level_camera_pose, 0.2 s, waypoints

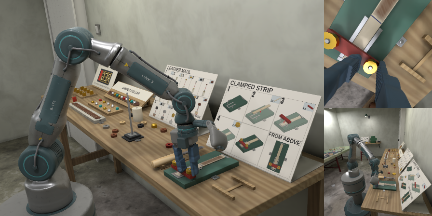R 58 564 1040, 7 100 -6, 79 -9 -60, 36. Camera 1434, -3 30 95, 100 9 0
R514641510507600494579491440036

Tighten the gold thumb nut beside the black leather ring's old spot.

R515641512510600498598490483036
